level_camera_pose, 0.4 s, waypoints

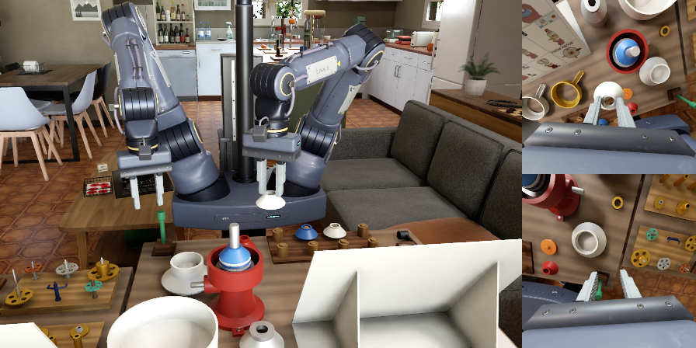R -256 411 893, 0 100 0, -92 0 -39, 40. L 22 353 832, 0 100 1, -93 -1 37, 27. Base. Camera 614, 0 36 93, 100 0 0
R436603473500600500408500461040 L506588458500600501407499537027 B500500500

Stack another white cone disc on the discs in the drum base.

L490584443500600500407500537024
